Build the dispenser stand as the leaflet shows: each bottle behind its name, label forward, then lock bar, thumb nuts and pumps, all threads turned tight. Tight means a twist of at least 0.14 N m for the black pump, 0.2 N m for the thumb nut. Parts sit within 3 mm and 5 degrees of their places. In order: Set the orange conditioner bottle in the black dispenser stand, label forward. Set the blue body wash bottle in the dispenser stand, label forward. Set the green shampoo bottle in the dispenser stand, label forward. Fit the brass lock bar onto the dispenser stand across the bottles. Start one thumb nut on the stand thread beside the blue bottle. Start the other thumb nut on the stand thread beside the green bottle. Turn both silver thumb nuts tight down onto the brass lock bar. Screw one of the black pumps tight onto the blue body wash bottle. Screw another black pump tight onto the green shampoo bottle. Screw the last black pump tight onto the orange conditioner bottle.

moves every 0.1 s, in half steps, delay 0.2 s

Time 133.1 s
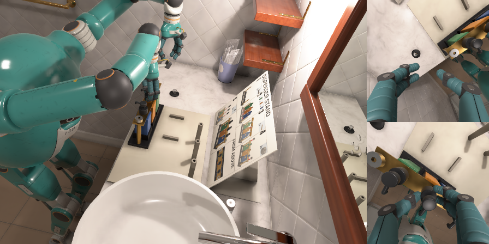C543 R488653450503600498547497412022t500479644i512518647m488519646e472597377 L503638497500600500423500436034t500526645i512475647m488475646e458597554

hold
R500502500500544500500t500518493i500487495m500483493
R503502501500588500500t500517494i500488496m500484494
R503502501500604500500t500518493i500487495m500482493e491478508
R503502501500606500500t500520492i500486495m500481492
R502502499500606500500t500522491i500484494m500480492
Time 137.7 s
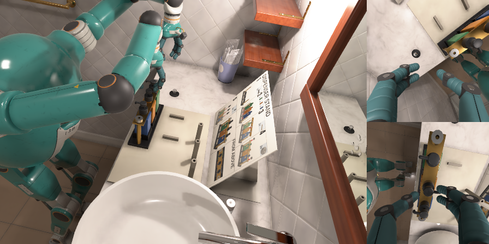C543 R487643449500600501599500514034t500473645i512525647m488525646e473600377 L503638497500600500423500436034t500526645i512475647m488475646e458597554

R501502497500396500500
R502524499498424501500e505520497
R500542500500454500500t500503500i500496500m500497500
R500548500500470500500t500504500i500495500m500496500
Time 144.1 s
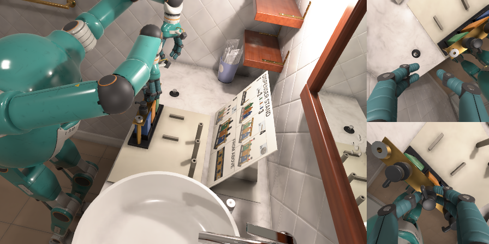C543 R487654450500600500553500415022t500480644i512518646m488520646e473600377 L503638497500600500423500436034t500526645i512475647m488475646e457596553

R503500501500606500500t500517493e491474504
R502500499500606500500
R502502499499606498500t500515494i500488496m500485495
R502502499500604500500i500489496m500486495
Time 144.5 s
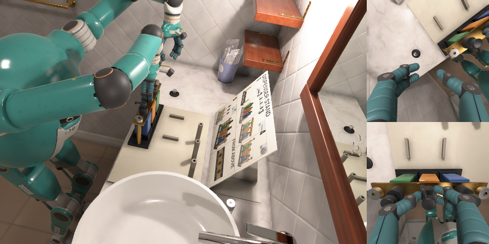C543 R488654450500600500476500403022t500480645i512518646m488521646e471596377 L503638497500600500423500436034t500526645i512475647m488475646e457596554

R502500499500606500500m500485495
R501500497500606500500
R499502498500604500500t500514495i500490497m500486496e486472505
R499500498500604500500t500515494i500489496m500486495
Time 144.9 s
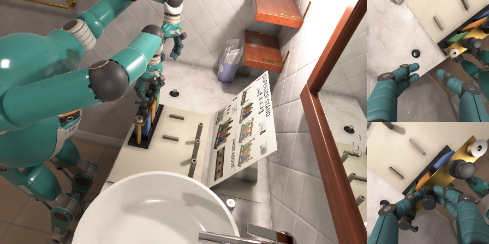C543 R488654449500600500414500449022t500480645i512518646m488521646e469591377 L503638497500600500423500436034t500526645i512475647m488475646e457595553

R499500498500606500500
R500500500500606500500t500517493i500487495m500484494
R500502500500598500500t500511496i500492497m500489496
R500500500500566500500t500504499i500497499m500496499
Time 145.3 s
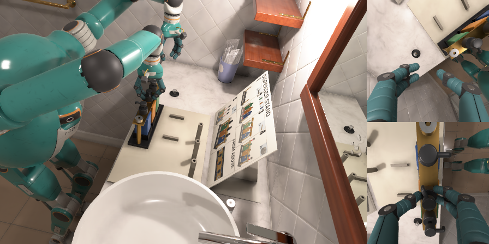C543 R488654449500600500403500525022t500480645i512518646m488521646e466586378 L503638497500600500423500436034t500526645i512475647m488475646e457596553

R500498500t500499500i500501500m500501500
R503484501500482500500t500498500i500502500m500502500
R503468501500448500500t500497500i500503500m500503500
R501454502500422500500t500497500
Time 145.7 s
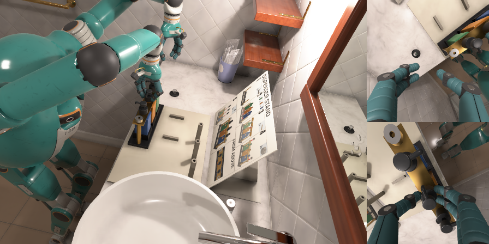C543 R488654449500600500419500558026t500479645i512520646m488522647e464582379 L503638497500600500423500436034t500526645i512475647m488475646e457596553

R500452500498406501500i500503500m500502500
R501468502498398501500t500498500i500503500
R501490502500394500500t500498500e511518498
R501500502500394500500e512520499
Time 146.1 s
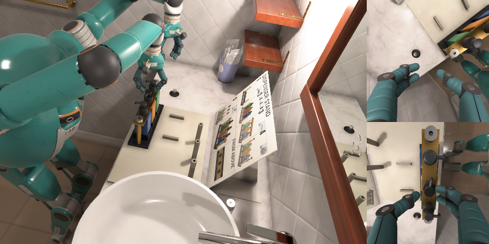C543 R488644449500600500400500502031t500475645i512523646m488525647e465583378 L503638497500600500423500436034t500526645i512475647m488475646e457596553

R499500503500394500500i500501500
R498500504500392500500
R498502501500392500500
R498500501500394500500
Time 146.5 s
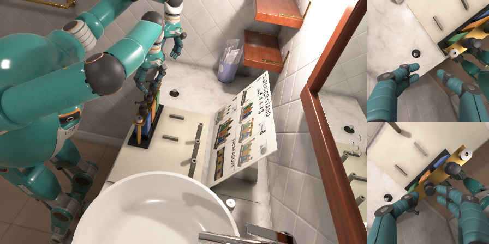C543 R488644450500600500429500429034t500474645i512525646m488525647e467588378 L503638497500600500423500436034t500526645i512475647m488475646e457596554

R498500501500394500500
R498500501500392500500
R497502499500394500500
R497502499500394500500e506516498
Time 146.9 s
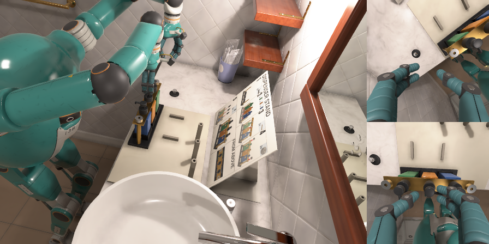C543 R488644450501600500502500400034t500474645i512525646m488525647e470593378 L503638497500600500423500436034t500526645i512475647m488475646e457596553

R497504499500400500500
R497522499500426500500
R500542500500454500500t500503500i500496500m500496500
R500546500500472500500t500504500m500495500
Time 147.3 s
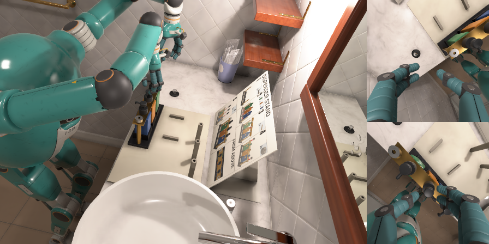C543 R487645450501600500570500428034t500474645i512525646m488525647e472597377 L503638497500600500423500436034t500526645i512475647m488475646e457596553

R500540500500480500500i500495500m500495500
R499524498500488500500t500504501i500495500m500495500
Rt500499501i500495500m500500499
R500502500t500501500i500499500m500499500
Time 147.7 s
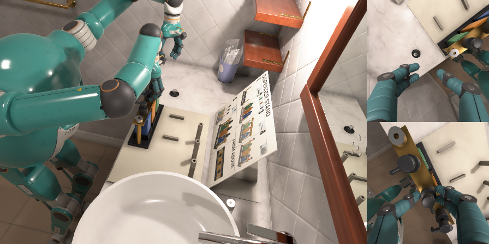C543 R487654450500600500583500444027t500477645i512521646m488521647e474603376 L503638497500600500423500436034t500526645i512475647m488475646e457596553

Rt500512495i500492497m500490497
Rt500525489i500484493m500481493
Rt500527487i500480492m500478491
R500500500500522500500t500527487i500480492m500477491
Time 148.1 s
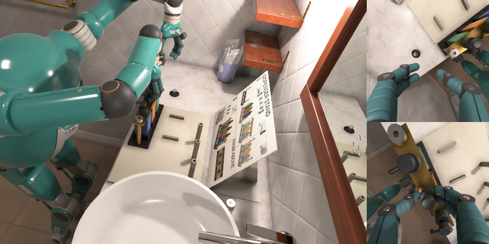C543 R487654450500600500583500445024t500478645i512519646m488520646e474604376 L503638497500600500423500436034t500526645i512475647m488475646e457596553

R501500502500558500500t500526488
R503500501500584500500
R503500501500594500500t500520491i500485494m500481493
R503500501500594500500e494480502
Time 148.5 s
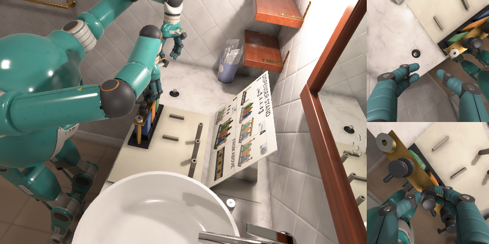C543 R487654450500600500565500424021t500480644i512518646m488520646e474603376 L503638497500600500423500436034t500526645i512475647m488475646e457596553

R503500501500594500500
R503500501500592500500
R500500500500592500500
R502500499500578500500
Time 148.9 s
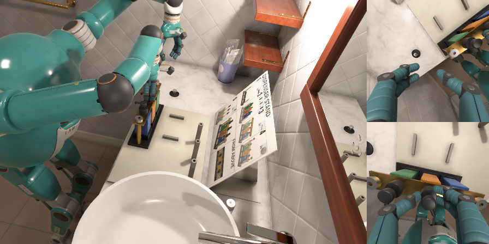C543 R488654450500600500500500400022t500480644i512518646m488520646e472599377 L503638497500600500423500436034t500526645i512475647m488475646e457596554

R500500500500552500500t500524490i500483494m500479492
R501500502500536500500t500526487i500481492m500476490
R501500502500530500500t500529485i500478491m500474489
R500500500500488500500
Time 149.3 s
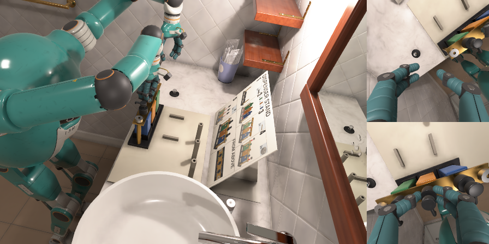C543 R488654450500600500452500412021t500480644i512518646m488520646e472597377 L503638497500600500423500436034t500526645i512475647m488475646e457596553

hold
hold
hold
hold
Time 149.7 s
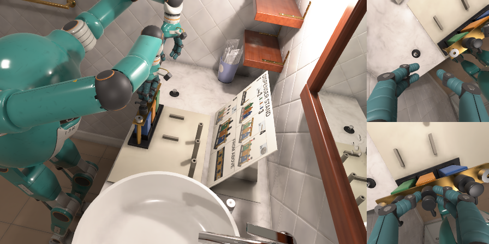C543 R488654450500600500454500411021t500480644i512517646m488520646e472597377 L503638497500600500423500436034t500526645i512475647m488475646e457596554

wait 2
R500500500500514500500
R500500500500526500500
R500500500500530500500
R502500499500530500500
R500500500500500500500
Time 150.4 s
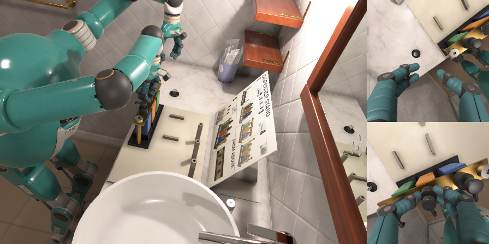C543 R488654450500600500446499416021t500480644i512517645m488520646e471597377 L503638497500600500423500436034t500526645i512475647m488475646e457596554

Ri500481492m500472488
hold
hold
hold
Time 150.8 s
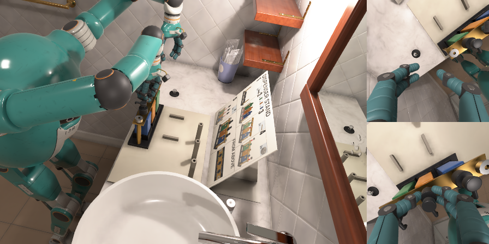C543 R488655449499600499442499419020t500480644i512515645m488520646e471597377 L503638497500600500423500436034t500526645i512475647m488475646e457596553

hold
R499500503500506500500
R500500500500510500500
R500500500502508499500
Rt500522490i500487495m500479492
Rt500508497i500495498m500492498
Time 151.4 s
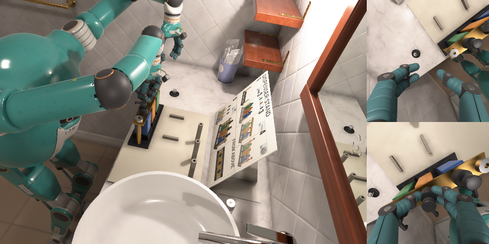C543 R488655449499600499439499421020t500480644i512515645m488520646e471597377 L503638497500600500423500436034t500526645i512475647m488475646e457596554

R499500503500500500500t500499500i500501500m500501500
Rt500498500i500502500m500502500
Rt500497500i500503500m500503500
hold
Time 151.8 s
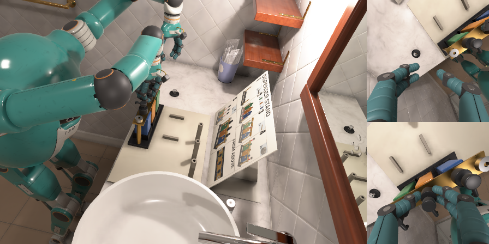C543 R488654449499600500438499422024t500479644i512517646m488522647e471597377 L503638497500600500423500436034t500526645i512475647m488475646e457596554

Rt500498500m500502500
Rt500501500i500501500m500501500
Rt500501500
hold
R500498500500496500500
R500496500500476500500i500500499
R500490500500458500500
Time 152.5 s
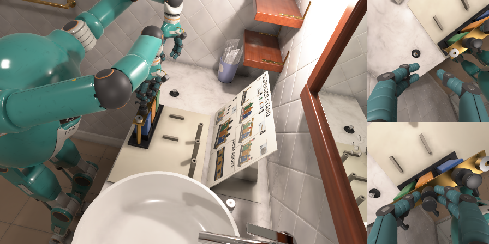C543 R488655450500600500438499422028t500477644i512520646m488525647e471597377 L503638497500600500423500436034t500526645i512475647m488475646e457596554

R502470499500468500500
R500450500
R497446499500500500500t500499500i500503501
R491452497500504500500t500498501i500504502
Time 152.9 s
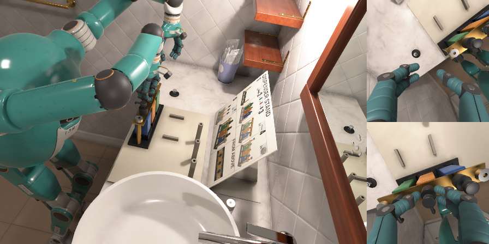C543 R488651450499600500456499410028t500477644i512520645m488525647e471596377 L503638497500600500423500436034t500526645i512475647m488475646e457596554

R468460495500510500500t500497501i500504502
R441466492500516500500i500503501
R431472491502518499500
R437480490502518499500t500499500
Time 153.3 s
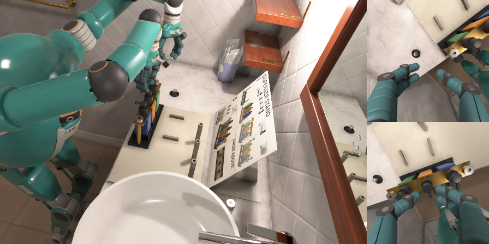C543 R485641449500600500453500412032t500475645i512523646m488525647e469591376 L503638497500600500423500436034t500526645i512475647m488475646e457596554

R458494492500512500500
R479506497498506501500
hold
hold
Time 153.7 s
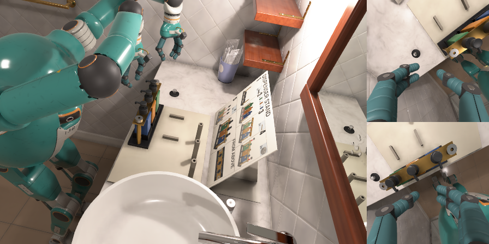C543 R472637447501600500443501418034t500474645i512525647m488525647e466586372 L503638497500600500423500436034t500526645i512475647m488475646e457596554

hold
hold
hold
hold
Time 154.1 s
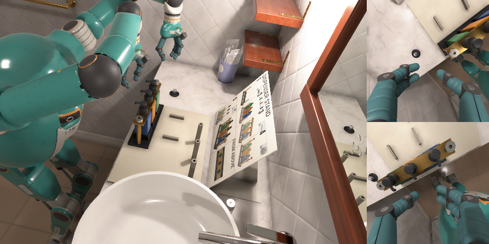C543 R471638447500600500442500419034t500474645i512525647m488525647e466586373 L503638497500600500423500436034t500526645i512475647m488475646e457596554

hold
hold
hold
hold
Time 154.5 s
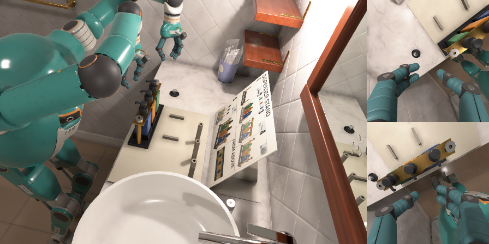C543 R471638447500600500442500419034t500474645i512525647m488525647e466586373 L503638497500600500423500436034t500526645i512475647m488475646e457596554

hold
hold
hold
hold
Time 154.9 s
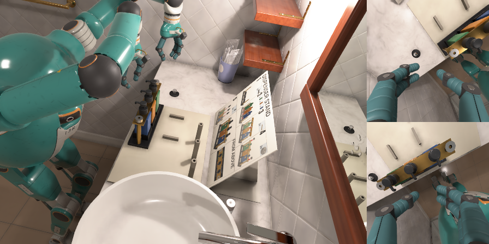C543 R471638447500600500442500419034t500474645i512525647m488525647e466586373 L503638497500600500423500436034t500526645i512475647m488475646e457596554

done
